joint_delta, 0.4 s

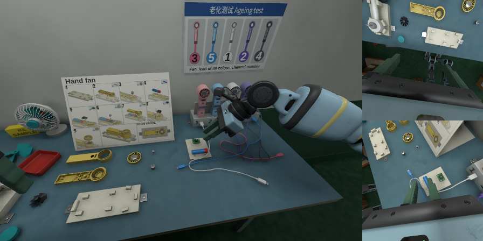R joints 113 48 -75 101 103 -65 -28, 556 -134 125, 13 60 -79, 98 -21 0, 25. L joints 151 69 -87 129 118 -106 64, 356 300 236, 0 0 -100, 0 -100 0, 110. Torso joints 341. Base. Camera 222 -9 454, 78 -8 -61, -10 -99 0

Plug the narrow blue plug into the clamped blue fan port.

R473403483471536472363500 L501500501500501500500500 B500500500
